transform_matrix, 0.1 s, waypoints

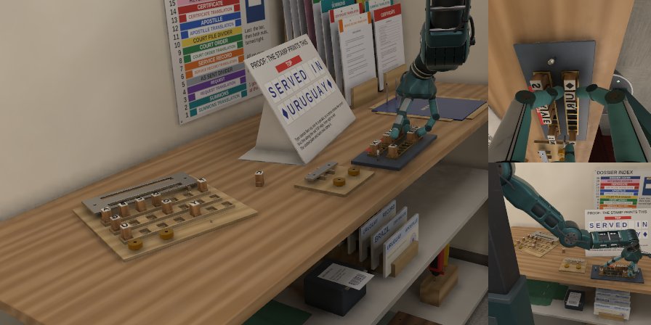R 326 -470 41, 6 8 -100, -86 51 -1, 85, tips 0 -19 151, 17 10 149, -99 57 134. Base. Camera -237 947 519, 59 -74 -34, -80 -60 -8
matrix: -0.511 -0.858 0.057 0.326 -0.854 0.514 0.078 -0.470 -0.096 -0.009 -0.995 0.041; gripper: 0.085; thumb: 0.000 -0.019 0.151; index: 0.017 0.010 0.149; middle: -0.099 0.057 0.134
base: 0.000 0.000 0.000

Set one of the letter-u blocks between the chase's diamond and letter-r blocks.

matrix: -0.510 -0.858 0.054 0.326 -0.854 0.513 0.084 -0.471 -0.100 -0.003 -0.995 0.042; gripper: 0.091; thumb: 0.000 -0.024 0.152; index: 0.021 0.012 0.151
base: 0.000 0.000 0.001
